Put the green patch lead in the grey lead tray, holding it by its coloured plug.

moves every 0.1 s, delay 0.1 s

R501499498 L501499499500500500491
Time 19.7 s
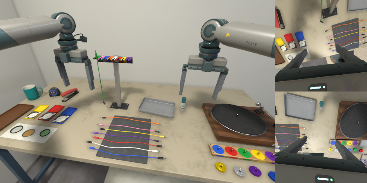C530 R568581374500600500596500472128e613525302 L432576386500600500596500473128e376523323

R503499498 L502496500503500499500
R505499497 L503491502507499499491
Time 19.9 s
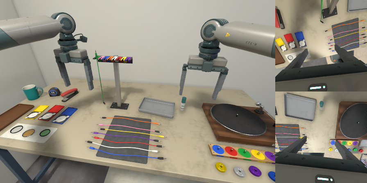C530 R568581374500600500596500472128e613525302 L432576386500600500596499473119e377523323

R511499496 L506484504512499497500
R517499494 L508478506517499496491
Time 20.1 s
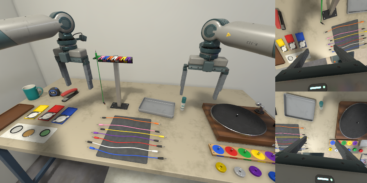C530 R569581374500600500596500472128e613525302 L432575387501600504596500473110e376523322

R524499492 L510475508521498496500
R530499490 L510473509523498495491
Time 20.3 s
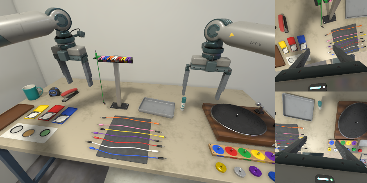C530 R571581373500600500596500472128e615525301 L433571388504599514596500474101e374523320

R535499488 L510472510523498495500
R538500487 L510471510523498495491e486502485
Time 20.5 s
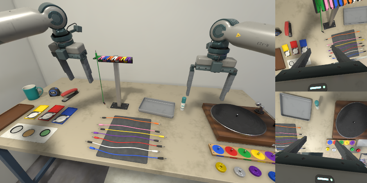C530 R576581371500600500596500472128e618526299 L435567390506596527597501475092e371523317

R541500487 L511471511523498495500e487502486
R543499487 L511470511523499495491e488503487
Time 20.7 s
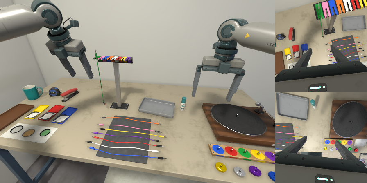C530 R583581370500600500596500472128e622527296 L436563392508592539597502477083e368524315

R543499486 L511470512523499495500e489505489
R542499486 L511470513524499495492
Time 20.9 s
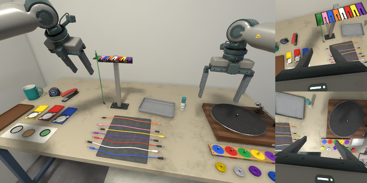C530 R589581368500600500596500472128e626527293 L438558394510586551597502478074e366524312

R541499487 L510471513524498494500
R539499488 L511471514524498494491
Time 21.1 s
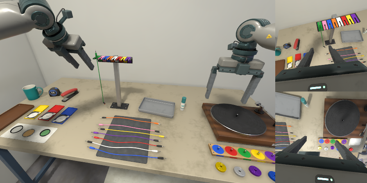C530 R595581366500600500596500472128e630528290 L439554396511580559598502479066e364525310

R535499489 L511471516523498494500
R530500490e512501487 L511473518523498495491
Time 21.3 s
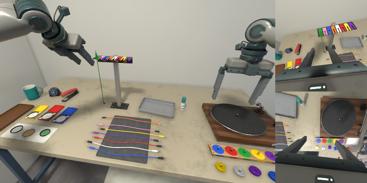C530 R603580364500600500596500472128e633529287 L441549399513568572598502481057e363527309

R524500492 L511476520523498495500
R518499494 L510481522523499495491
